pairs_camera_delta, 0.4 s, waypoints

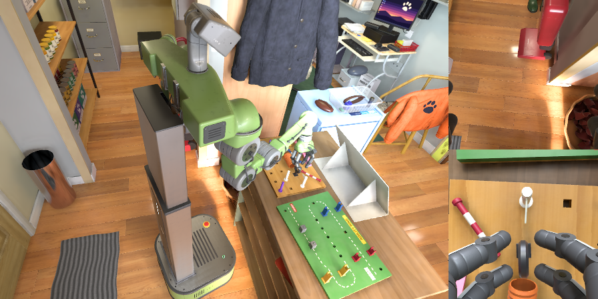R 397 79 1351, 3 86 51, -94 20 -28, 21, tips 18 -19 147, 18 18 146, -18 18 147, -18 -19 146. L -335 -456 1541, -21 28 94, 95 -18 27, 126, tips 18 74 147, 18 -74 147, -18 -74 147, -18 74 147. Base. Camera 1093, 6 -71 -70

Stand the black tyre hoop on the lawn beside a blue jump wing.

R: position x=+0 y=+17 z=+16 rotation rx=+0.1 ry=-0.1 rz=-0.1 thumb thumb_x=+0 thumb_y=+0 thumb_z=+0 index index_x=+0 index_y=-1 index_z=+0 middle middle_x=+0 middle_y=+1 middle_z=+0 ring ring_x=+0 ring_y=+1 ring_z=+1 | L: position x=+0 y=+0 z=+0 | base forward=+0 left=+0 turn_left=+0.0
